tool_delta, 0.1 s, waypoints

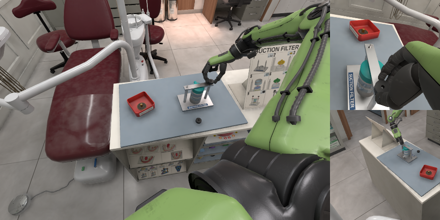R 218 470 514, -9 97 -24, -94 0 33, 20, tips 15 29 124, 24 65 125, 6 64 124, -10 43 56. Base. Camera 624, 0 81 59, 100 0 0

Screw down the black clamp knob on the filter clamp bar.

R500501500500500500485t501505499i500498500m500498500r500500500 B500500500
